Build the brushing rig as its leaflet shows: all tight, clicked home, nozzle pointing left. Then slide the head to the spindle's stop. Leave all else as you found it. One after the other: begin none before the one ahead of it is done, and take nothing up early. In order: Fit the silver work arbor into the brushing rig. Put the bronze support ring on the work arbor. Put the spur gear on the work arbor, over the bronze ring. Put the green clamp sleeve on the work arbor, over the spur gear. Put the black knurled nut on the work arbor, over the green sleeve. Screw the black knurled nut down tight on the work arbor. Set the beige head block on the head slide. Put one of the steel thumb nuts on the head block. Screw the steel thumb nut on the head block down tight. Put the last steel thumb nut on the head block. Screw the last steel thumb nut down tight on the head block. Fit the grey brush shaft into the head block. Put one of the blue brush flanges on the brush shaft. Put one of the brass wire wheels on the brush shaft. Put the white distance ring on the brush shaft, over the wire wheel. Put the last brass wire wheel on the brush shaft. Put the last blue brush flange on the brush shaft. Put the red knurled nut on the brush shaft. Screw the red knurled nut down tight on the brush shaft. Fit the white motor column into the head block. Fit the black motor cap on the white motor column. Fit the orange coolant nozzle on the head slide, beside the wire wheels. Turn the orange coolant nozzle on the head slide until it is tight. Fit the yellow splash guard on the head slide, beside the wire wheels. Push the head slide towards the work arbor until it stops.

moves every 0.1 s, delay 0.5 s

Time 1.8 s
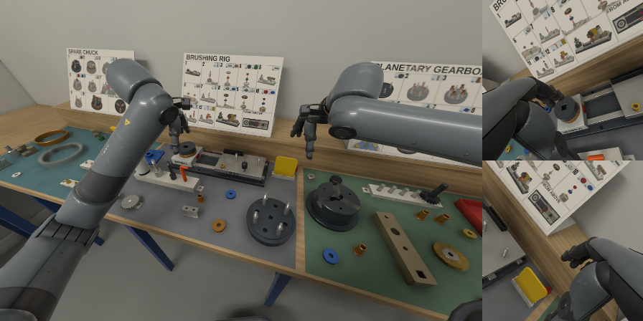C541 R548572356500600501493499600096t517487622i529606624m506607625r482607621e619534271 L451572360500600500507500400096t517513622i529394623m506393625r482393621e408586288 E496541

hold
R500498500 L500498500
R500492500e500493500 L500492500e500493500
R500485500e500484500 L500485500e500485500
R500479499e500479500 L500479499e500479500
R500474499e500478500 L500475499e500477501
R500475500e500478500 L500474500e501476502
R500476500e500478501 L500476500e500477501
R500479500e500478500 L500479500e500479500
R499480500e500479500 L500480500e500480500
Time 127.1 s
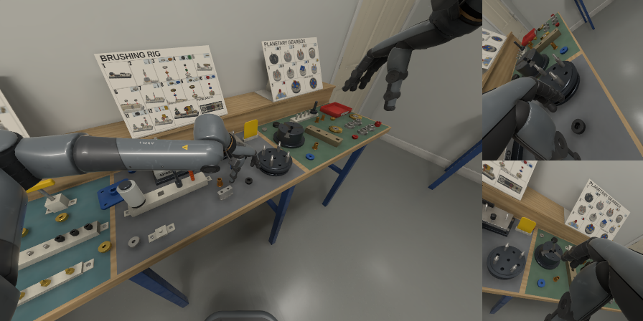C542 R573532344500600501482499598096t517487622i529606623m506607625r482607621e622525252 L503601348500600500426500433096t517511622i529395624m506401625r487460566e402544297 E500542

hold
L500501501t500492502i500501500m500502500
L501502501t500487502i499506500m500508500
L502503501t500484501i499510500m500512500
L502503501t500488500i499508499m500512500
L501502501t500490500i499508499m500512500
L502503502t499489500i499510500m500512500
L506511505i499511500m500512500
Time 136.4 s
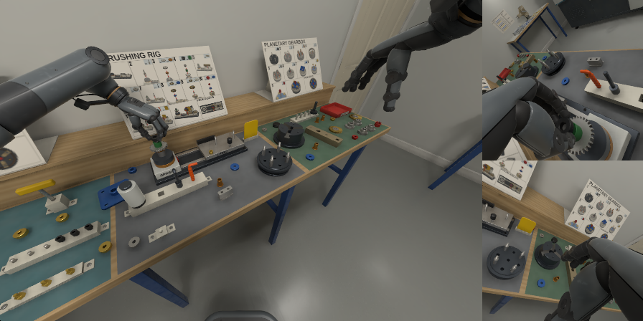C542 R573533344500600501482499598096t517487622i529606623m506607625r482607621e622525252 L423580370501600501400501502020t517471623i525434624m506435624r486457556e390539285 E500542

L501499500499499501500t500498500i500501500m500501500
L501498499499495501500t500501500i500499500m500499500
L501498500500476501500e482493479
L500499500500456501500t500501500i500498500m500498500
L500499498501446500500t500501500i500497500m500497500
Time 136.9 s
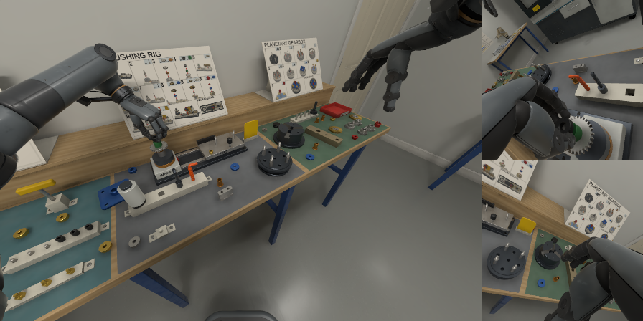C542 R573533344500600501482499598096t517487622i529606623m506607625r482607621e622525252 L423580370501600501402501517020t517471623i525434624m506435623r486457556e396540291 E500542

L500499498501445499500t500505500i501494500m500494500r500501502
L500500500501447499500t500508500i501493500m500493500r500501505e483485461
L501500501501451499500m500494501r500501505
L501500501501453499500i500497500m500496501r500501505
L500500501501454500500r500501505
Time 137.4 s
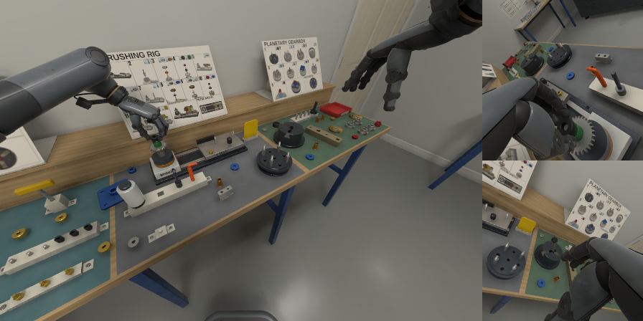C542 R573533344500600501482499598096t517487622i529606623m506607625r482607621e622525252 L423580370499600499404498473025t516474623i525432624m506433624r486457556e389538283 E500542

L500500500501454500500r500501504
L500500500501451500500r500501503
L500500501501448500500
L500500502501445501500e513500529
L499500502500444501500
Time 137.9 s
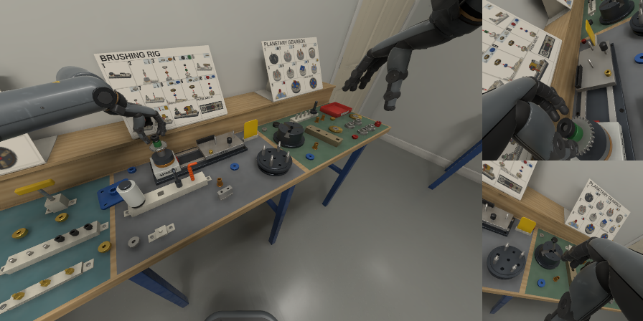C542 R573532344500600501482499598096t517487622i529606623m506607625r482607621e622525252 L423579370500600499463499407041t516482623i526425624m506425625r487459563e380532265 E500542

L499499501500443501500
L499499500500443501500e529502541
L500499500500444501500e533497538
L500500500499444501500e538488534
L500500499499444501500e543479530
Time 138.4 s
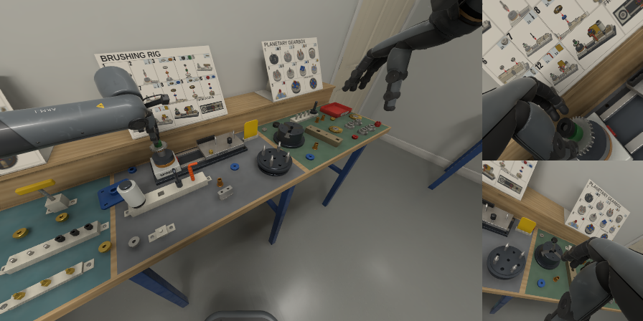C542 R573533344500600501482499598096t517487622i529606623m506607625r482607621e622525252 L423580370501600500545499410042t516482623i526424624m506424625r487460566e383532271 E500542

L500499499499448501500e544476524
L500497499500467501500
L500497500500488501500
hold
hold
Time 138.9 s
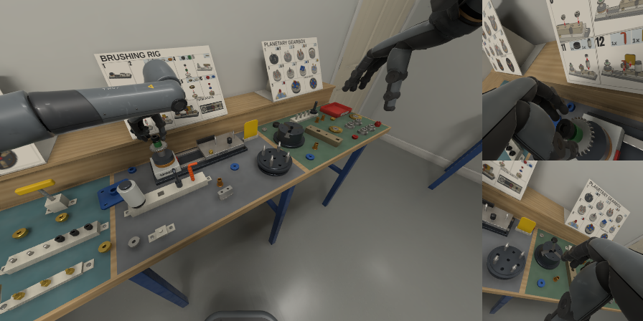C542 R573533344500600501482499598096t517487622i529606623m506607625r482607621e622525252 L423580370501600500600499493042t516482623i526424624m506424625r487460566e399531291 E500542

L500500500500500500500
hold
Lt501494500i500505500m500506500e502496500
L500500500500502500500t501489500i499510500m500511500
Lt500488500i499511500m500511500e502494499
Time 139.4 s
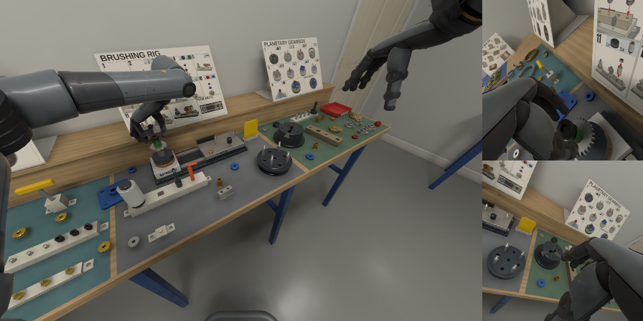C542 R573532344500600501482499598096t517487622i529606623m506607625r482607621e622525252 L423579370500600500591500542042t516482623i526424624m506424625r487460566e410525298 E500542

L499500500500500500500t500498500i500501500m500501500
L500500500500511500500t500495499i500500499m500500499r500500498e499486493
L500500500500533500500t501489497i500502499m500503498r500500497e486481481
L499499499500549500500t501487496i500505499m500505498r500500497
L499500499500555500500t501487496i500506499m500508497r500500497
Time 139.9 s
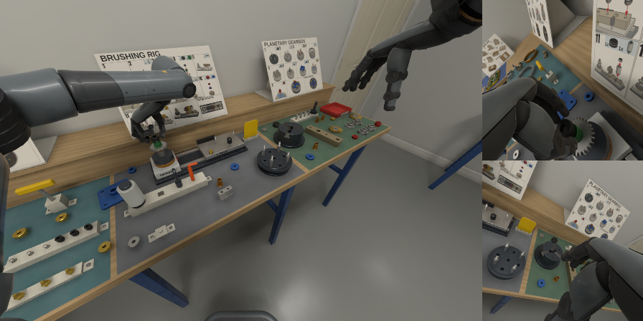C542 R573533344500600501482499598096t517487622i529606623m506607625r482607621e622525252 L423579370500600500591500541028t517476624i526431624m506432625r487460566e411524298 E500542

L499500499500557500500t500488497r500500497
L500499500501556500500r500500497
L500499500501556500500r500500497
L500499500500556500500e471508461
L500499499500555500500r500499498
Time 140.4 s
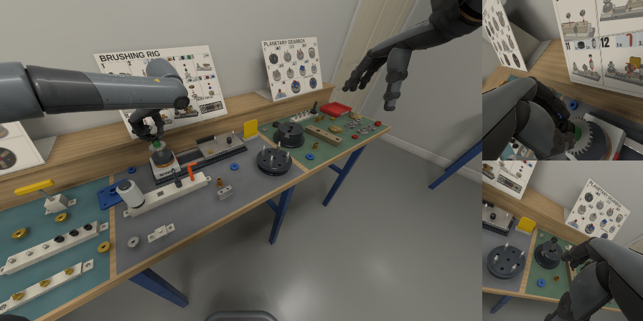C542 R573533344500600501482499598096t517487622i529606623m506607625r482607621e621525252 L423580371500600500600500490021t518470623i525434624m506433624r487460563e405518291 E500542

L500500499501553499500
L499499500501551499500
L499499501500546499500r500499498
L499499501500543500500
L499499500500542500500
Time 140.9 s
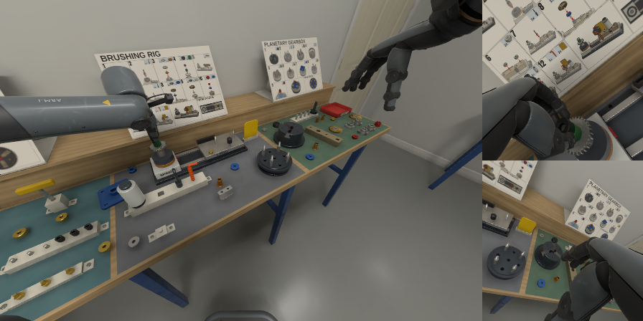C542 R573533344500600501482499598096t517487622i529606623m506607625r482607621e622525252 L423580371499600499542500409020t518471623i525435624m506434624r487460559e387521272 E500542

L499499500500543499500
L500499500500544499500e505515523
L500499500500549499500
L499499500500554499500
L500499501500556500500
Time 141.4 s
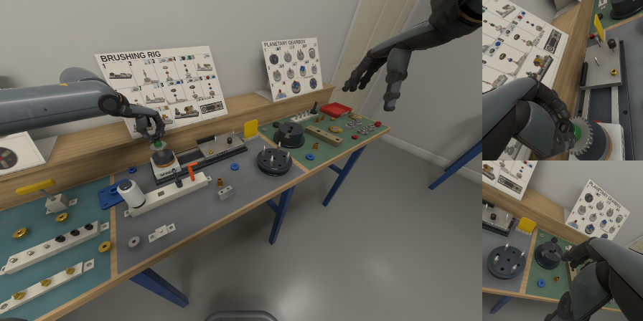C542 R573533344500600501482499598096t517487622i529606623m506607625r482607621e622525252 L423580370499600500457499410020t518471623i525435624m506434624r487458557e383524264 E500542

L500499501500553500500
L501499500499534499500
L501499499499513499500t499488497i500505499r500499500
hold
Lt498490497i500504499m500506498
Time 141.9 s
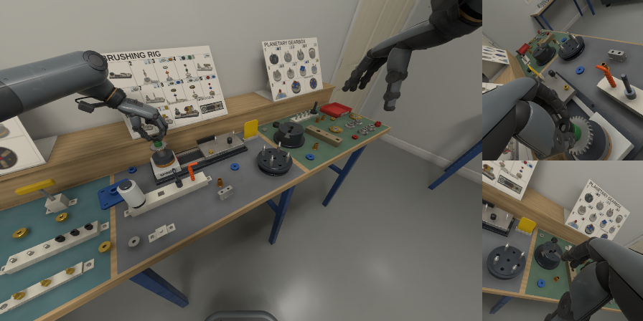C542 R573533344500600501482499598096t517487622i529606623m506607625r482607621e622525252 L423580370499600501403499477020t518471623i525435624m506434624r487458556e388530277 E500542

Lt499493498i500502500m500505499
hold
L501498501
L501498501t500492498
Lt500490498i500504499m500507498
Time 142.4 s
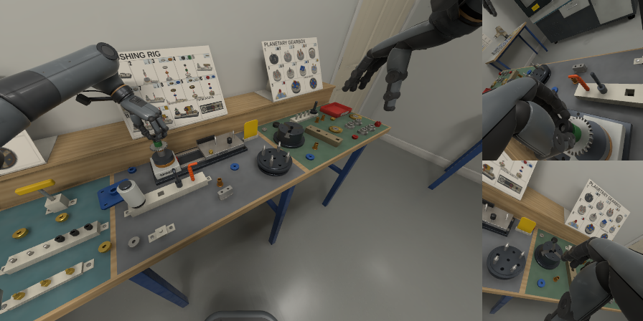C542 R573533344500600501482499598096t517487622i529606623m506607625r482607621e622525252 L423580370500600501402500517020t517471623i525435624m506434624r486457556e397535290 E500542

L500498500500500501500t500489498i500505499m500508498
Lt500487496m500509497
Lt500486496i500506499
Lt500493498i500503499m500504498
Lt500501500i500499500m500499500
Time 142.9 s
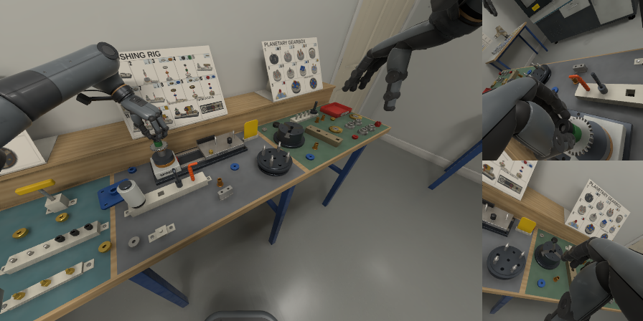C542 R573533344500600501482499598096t517487622i529606623m506607625r482607621e622525252 L423580370500600500402500517021t516471623i525435624m506433625r486457556e397535291 E500542

L501499500500487500500t500501500e491494489
L501499500500465500500t500502500i500498500m500498500
L500499499500449500500t500502500i500498500m500498500
L499500499501444499500t500502500i500497500m500497500e471487452
L500500499501446499500t500505500i501494500m500495500r500501504
L501501500501450499500r500503506
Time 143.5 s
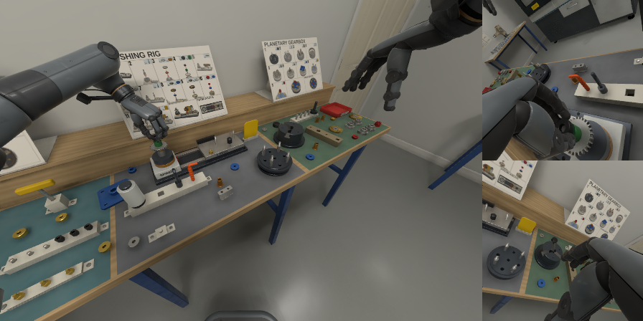C542 R573533344500600501482499598096t517487622i529606623m506607625r482607621e622525252 L423580370499600500401499517022t517472623i525435624m506433625r486457556e397535291 E500542

L502501501501454500500r500503507
L502500500501456500500r500501505
L501500500501457499500r500500504e498495491
L500500500501455499500
L500500501500452500500r500500502
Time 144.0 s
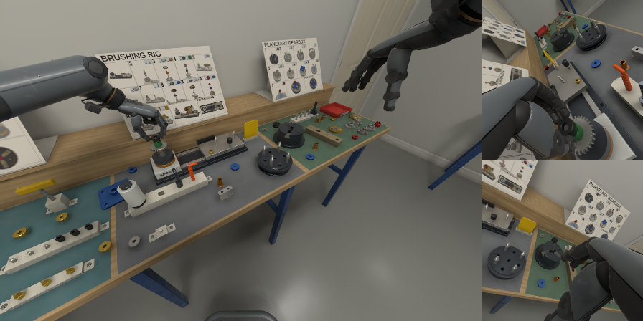C542 R573533344500600501482499598096t517487622i529606623m506607625r482607621e622525252 L423579371499600500422499438030t516476624i526431625m506429625r486457557e385529271 E500542

L500501501500449501500
L500501501500447501500e516495528
L500500501501445501500
L500499501500444501500
L500500500499443501500e532496541
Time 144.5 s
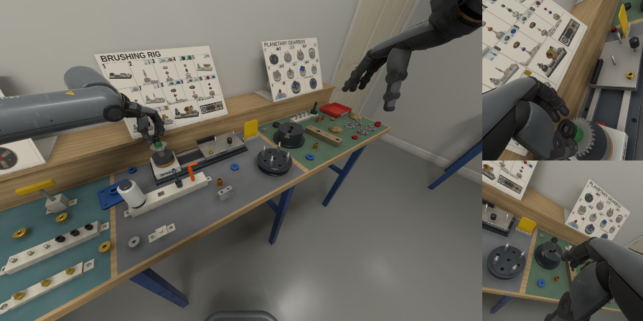C542 R573533344500600501482499598096t517487622i529606623m506607625r482607621e622525252 L423579371500600500493500400036t516480624i526427625m506427625r487460566e382526264 E500542

L500501499499444501500
L500501499499444501500t501496500i500503500m500505500e539496536
L500501499499444501500t501495500i499509500m500506500e544491532
L500499499499450501500t500495500i500504500m500506500
L501498499499472501500t500495500i500505500m500506500
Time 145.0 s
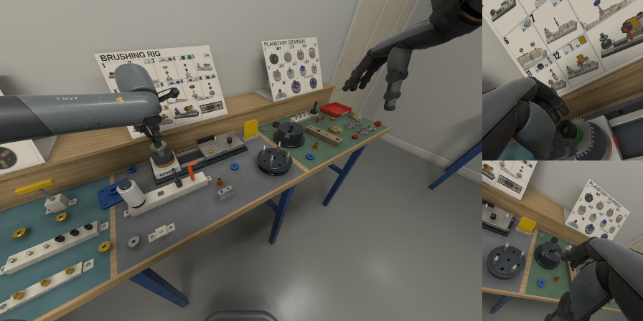C542 R573532344500600501482499598096t517487622i529606623m506607625r482607621e622525252 L423579371501600501580500439036t516480624i526427625m506427625r487460567e391524279 E500542

L500500500499498500500t500496500i500504500
L499500500500527500500t500496500m500501499e485493487
L499500499500546500500t500497499i500501499m500503498
L500500499500555500500t501490498i500502499m500506498r500500498
L501501499500556500500t501485495i500505498m500508497r500500497e464498465
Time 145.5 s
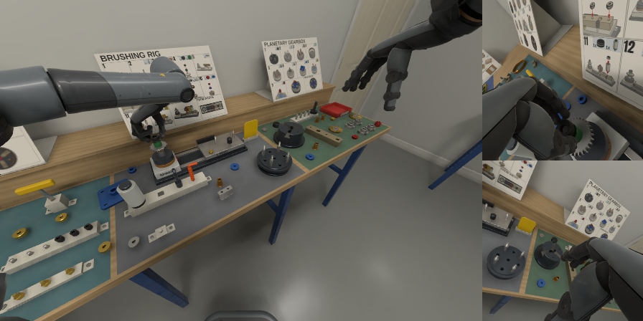C542 R573533344500600501482499598096t517487622i529606623m506607625r482607621e622525252 L423579371500600501594500535026t517476624i525433625m506432625r487460567e410522296 E500542

L500500499500556500500t501484496
L500500500500556500500i500506498m500509497r500500497
L500500500500556500500t500485496r500500497
L500500499500556500500e476507463
L500500499501554500500r500500497
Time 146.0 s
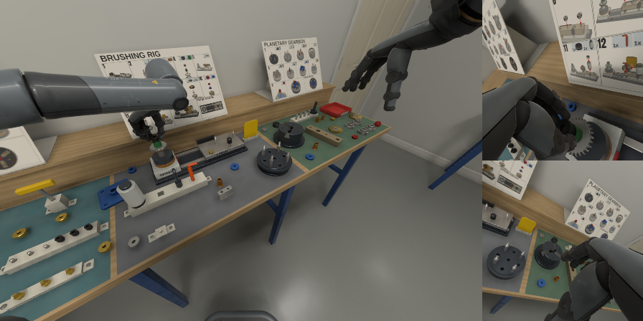C542 R573533344500600501482499598096t517487622i529606623m506607625r482607621e622525252 L423579371500600500599500486022t517473624i525435624m506435624r487460566e401520289 E500542

L500500500501552499500
L499500500500548499500
L499500500500544500500t499485495m500508497r500499498
L499500501500542500500
L499500501500542499500
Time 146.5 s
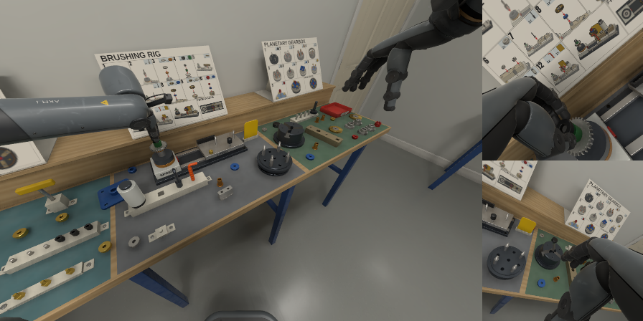C542 R573533344500600501482499598096t517487622i529606623m506607625r482607621e622525252 L424579371499600499538500408020t518472623i525436624m506436624r487460561e386523269 E500542

L499499501500544499500i500505499r500499499e504514520
L499499500500547500500
L499500500499553500500
L500499500499556499500
L501499501499556499500
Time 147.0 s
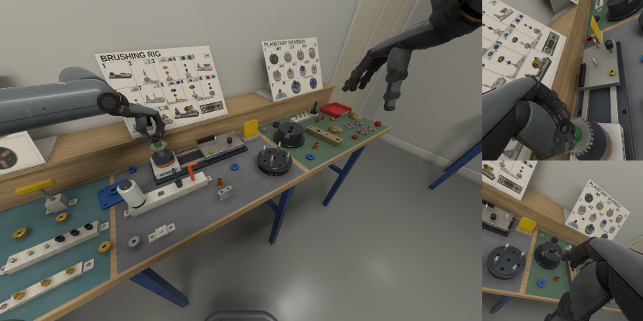C542 R573532344500600501482499598096t517487622i529606623m506607625r482607621e622525252 L424579370499600500461499408020t517472623i525436624m506436624r487459558e383525265 E500542

L501499500499540499500
L501500499499518500500
hold
L500499499t499488497i500504499m500508497r500499499
Lt499490498m500507498
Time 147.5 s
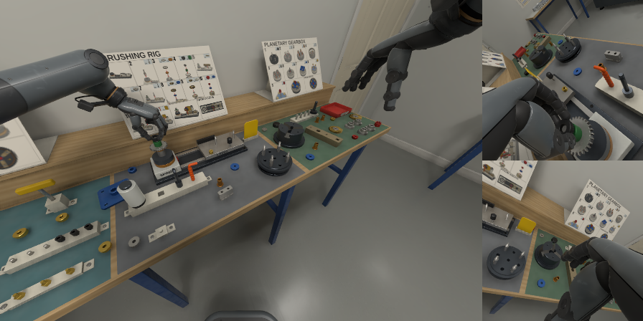C542 R573533344500600501482499598096t517487622i529606623m506607625r482607621e622525252 L423580370499600501402499481020t517472623i525436624m506435625r487458557e390533281 E500542

Lt499491498i500503499m500506498
Lt500496499i500501500m500503499
L500500500500499500500t500499500i500499500m500499500r500501501
L500500500500483500500t500501500i500499500e487494484
L500500500500460500500i500498500m500498500
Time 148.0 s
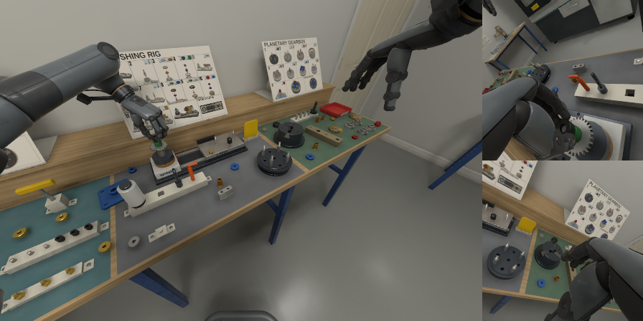C542 R573533344500600501482499598096t517487622i529606623m506607625r482607621e622525252 L423580370500600500402500517020t517472623i525436624m506435625r487458557e397536291 E500542

L500500499500447500500t500502500i500498500m500498500
L500500499501444500500t500503500i500496500m500496500e473486453
L501500500501447499500t501505500i501494500m500494500r500501504
L501500500501452499500t501504500i501494500r500502506
L501500500501454500500i500497500r500502506
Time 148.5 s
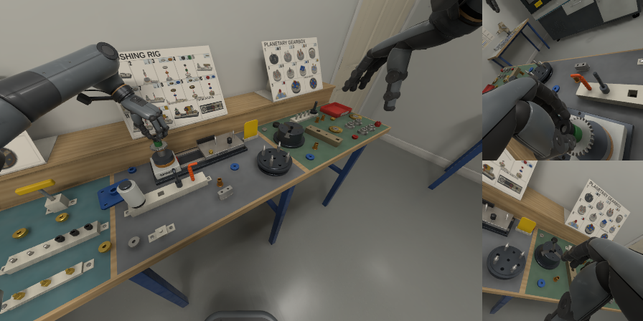C542 R573533344500600501482499598096t517487622i529606623m506607625r482607621e622525252 L423580370499600500400499508023t516474623i525435624m506434625r487458557e395535289 E500542

L501499500501455500500r500500505
L501499500502455499500r500500504
L501500501501452500500e502496502
L501500501501449500500
L501499501501447501500
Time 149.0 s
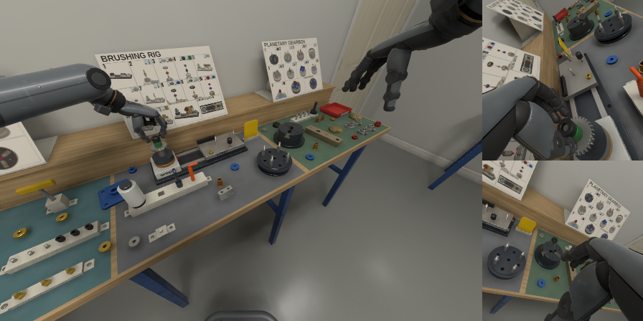C542 R573533344500600501482499598096t517487622i529606623m506607625r482607621e622525252 L423580371499600499436499423034t517479623i526428624m506428625r487459561e383529268 E500542

L500500501500445501500
L500499501500443500500e524495538
L500500501500444501500
L500499500500444501500
L500500500500444501500i500499500m500501499e536499538
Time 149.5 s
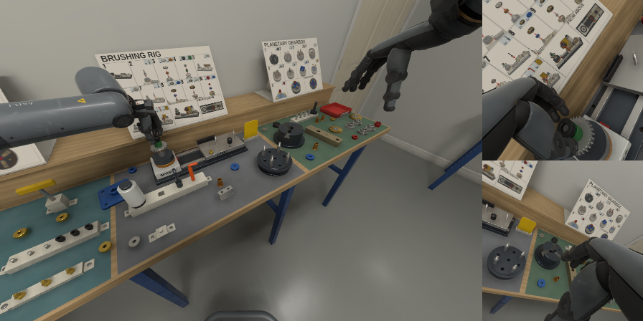C542 R573533344500600501482499598096t517487622i529606623m506607625r482607621e622525252 L423580371500600500518499402036t517480623i526427624m506427625r487460566e383527266 E500542

L500501500499444501500t500494500i500505500m500506499e542492535
L500500500499444501500t500490500i499510500e543492530
L501498499499458501500t500496500
Lt500501500i500504500m500504500
L499500499500511500500i500499500m500504501
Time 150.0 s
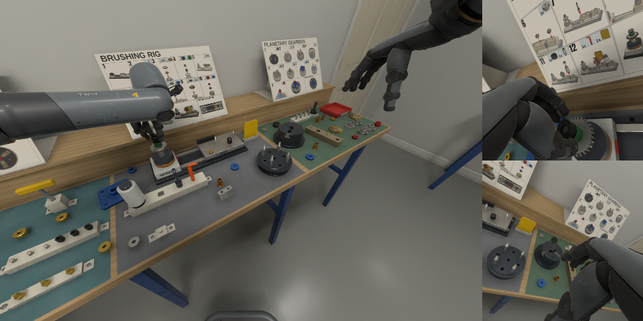C542 R573533344500600501482499598096t517487622i529606623m506607625r482607621e622525252 L423580371501600501594499465036t517480623i526427624m506427625r487460567e395526285 E500542

L499500499500536500500t500501500i500501500m500501501
L500499499500551500500t500494499i500503499m500500499r500500499e469492473
L501499500500555500500t501488498i500506499m500503498r500500497
L501500500500556500500t501483496i499507498m500505497
L500500499500556500500t501486496i499507498r500500497e466502461
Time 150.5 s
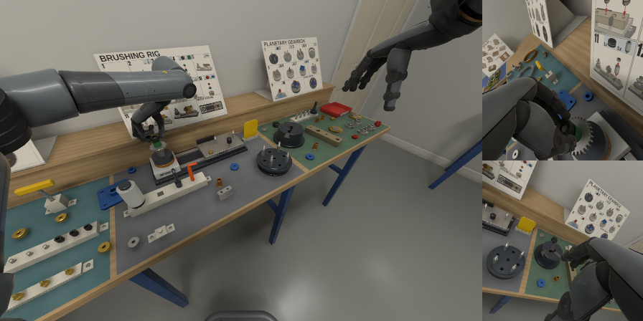C542 R573533344500600501482499598096t517487622i529606623m506607625r482607621e621525252 L423580371500600500591500541024t517474624i525435625m506433624r487460567e411524297 E500542

L500500499500556500500t500486496i499509498m500507498r500500497
L500500499500556500500r500500497
L500500500500556499500r500500497
L499500500500553499500r500500497
L499500500501550499500e492501481
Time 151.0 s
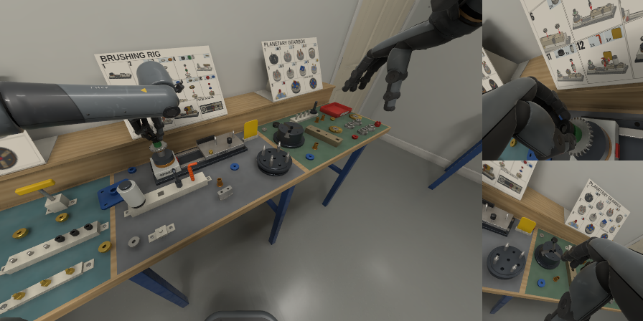C542 R573533344500600501482499598096t517487622i529606623m506607625r482607621e622525252 L423580371500600500591500458021t518472623i525436624m506435624r487460564e395522284 E500542

L499500500501547499500r500499498
L498501500500544499500
L498501501499543500500
L499500501499543500500m500506498r500499499e503512517
L499500501500545499500
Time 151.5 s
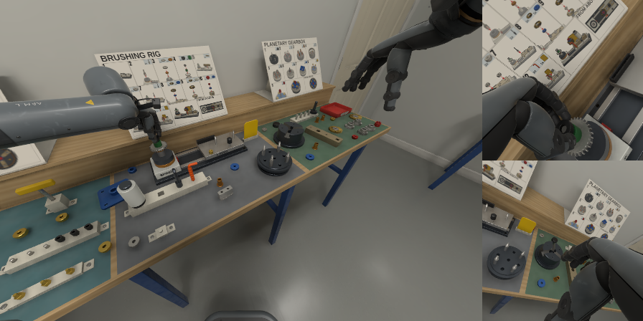C542 R573533344500600501482499598096t517487622i529606623m506607625r482607621e622525252 L424580371499600499521499402020t517472623i525437625m506435624r487460560e383525266 E500542

L499500500499550499500
L499500500499555500500
L500500501499556499500
L500500501499549499500
L501500500499529499500
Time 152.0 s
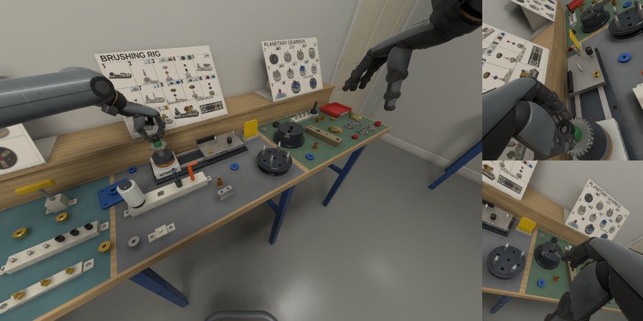C542 R573532344500600501482499598096t517487622i529606623m506607625r482607621e622525252 L423580370498600500434499425020t517473623i525437625m506435624r487459558e383527268 E500542

L501500499499510500500
hold
hold
hold
hold
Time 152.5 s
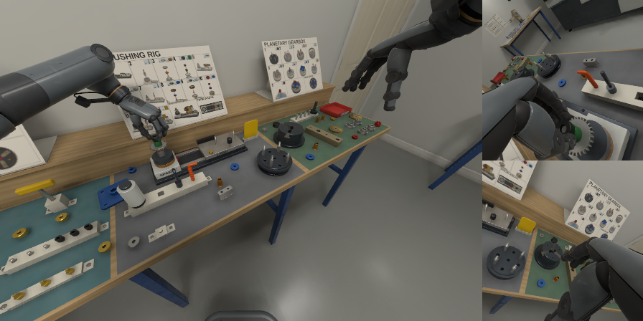C542 R573533344500600501482499598096t517487622i529606623m506607625r482607621e622525252 L423580370500600501400500509020t517472623i525437625m506435624r487458557e394535288 E500542

L500501501
hold
hold
Lt500487497i500507498m500506498r500499499
L500501500500496500500t500494499i500503499m500503499
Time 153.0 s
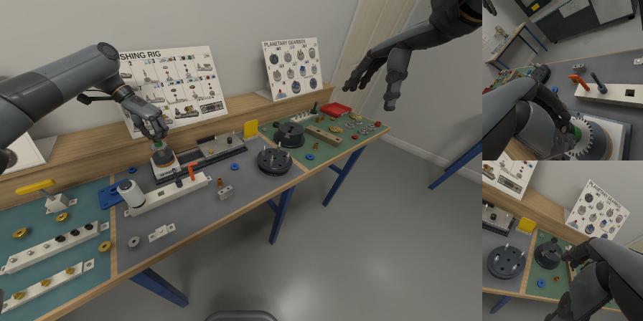C542 R573533344500600501482499598096t517487622i529606623m506607625r482607621e622525252 L423580370500600500402500517020t517472623i525437625m506435624r487458557e397536291 E500542

L500501501500476500500t500501500i500499500m500499500r500501500
L500501501500456500500r500501501
L499501499501446500500t501501500i500498500m500498500e468486452
L499501499501444500500t501502500i500498500m500498500
L501500500501447499500t500503500i500497500m500496500
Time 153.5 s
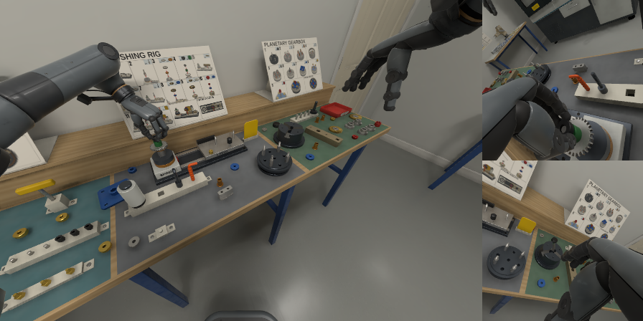C542 R573533344500600501482499598096t517487622i529606623m506607625r482607621e622525252 L423580370500600500401500517020t517473623i525437625m506435624r486458556e397536291 E500542

L501500501501452499500t500505500i501491500m500494500r500501504
L501499501501455499500t500503500i501491499r500501505
L501499500501455499500t500502500i500495500r500502506
L501499500501455500500r500500505
L500500500501452500500i500501500r500500504e504496506
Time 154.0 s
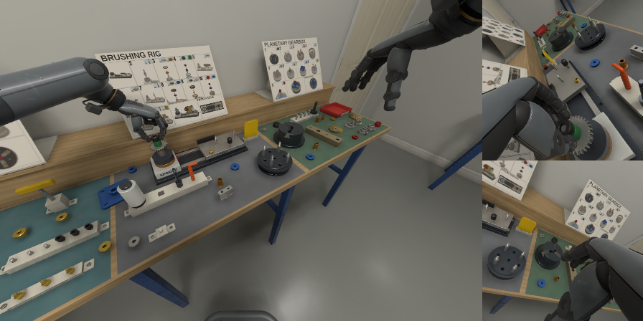C542 R573532344500600501482499598096t517487622i529606623m506607625r482607621e622525252 L423580371499600499422499438026t517475624i525434625m506432624r487458557e385531273 E500542

L501500501501448500500i500501500
L501499502501445501500r500500502
L500499501500444501500r500500501
L500499501500444501500e525496539
L500499501500444501500
